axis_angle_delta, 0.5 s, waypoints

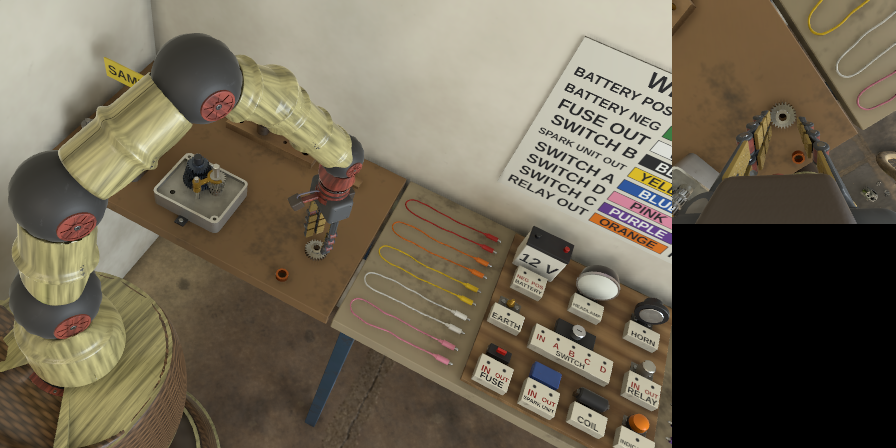R 520 -215 62, -1 0 -100, -53 -85 0, 43. Base. Camera -192 -467 1169, 56 18 -81, 50 -85 16

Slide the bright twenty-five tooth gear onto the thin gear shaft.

position: 0.2 0.3 -3.2; rotation: -0.80 -0.59 0.08 0.1
base: 0.0 0.0 0.0
